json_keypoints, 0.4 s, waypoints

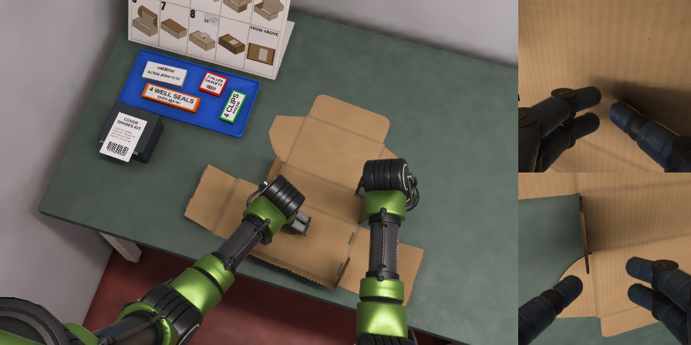R 619 -134 965, 22 26 -94, 3 96 27, 34, tips 0 -26 145, 12 25 147, -12 25 147. L 523 18 874, 5 -46 -89, 13 88 -45, 6, tips 0 12 145, 12 -11 147, -12 -11 146. Base. Camera 140 -11 2218, 34 11 -94, 30 -95 0
{"right": {"points": [592.1, -164.8, 1077.2, 618.1, -159.4, 957.2, 619.7, -107.8, 971.8], "thumb": [0.0, -25.8, 145.4], "index": [11.5, 24.7, 146.8], "middle": [-11.5, 25.2, 146.6]}, "left": {"points": [516.3, 73.2, 980.1, 524.5, 29.2, 868.0, 521.2, 6.4, 879.7], "thumb": [0.0, 11.9, 145.2], "index": [11.5, -11.4, 146.6], "middle": [-11.5, -10.7, 146.3]}, "base": [0.0, 0.0, 0.000]}

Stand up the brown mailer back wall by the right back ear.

{"right": {"points": [594.9, -165.1, 1017.7, 621.0, -155.2, 898.9, 622.2, -112.6, 911.0], "thumb": [0.0, -20.9, 145.2], "index": [11.5, 18.7, 146.6], "middle": [-11.5, 19.6, 146.4]}, "left": {"points": [515.4, 75.2, 970.1, 525.5, 44.9, 851.1, 518.3, -4.8, 876.4], "thumb": [0.0, 42.7, 150.4], "index": [11.5, -11.3, 145.9], "middle": [-11.5, -10.8, 146.3]}, "base": [0.0, 0.1, 0.000]}
